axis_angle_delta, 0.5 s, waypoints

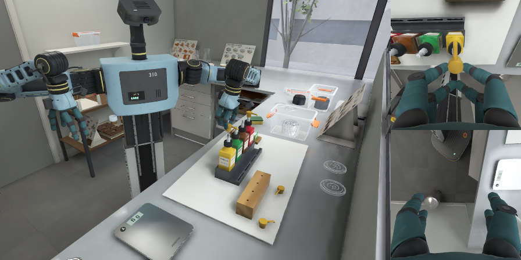R 280 -300 303, 0 0 -100, 83 56 0, 112, tips 19 -66 131, 19 66 131, -19 66 131, -19 -66 131. L 359 256 262, -15 -10 -98, 56 -83 0, 20, tips 19 17 130, 19 -19 131, -19 -4 128, -19 5 128. Base. Camera 1114 -191 667, -82 35 -45, 39 92 0

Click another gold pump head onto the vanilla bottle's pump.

right position: 0.0 0.0 -0.1; rotation: 0.04 -0.28 0.96 0.3; index: 0.0 0.0 0.0; middle: 0.0 0.0 0.0; ring: 0.0 0.0 0.0
left position: 0.1 0.6 -1.2; rotation: 0.21 0.53 -0.82 0.7; gripper: 0.5; thumb: 0.0 -2.7 -1.4; index: 0.0 4.3 -3.0; middle: 0.0 3.4 -2.7; ring: 0.0 -3.4 -2.7
base: 0.0 0.0 0.0
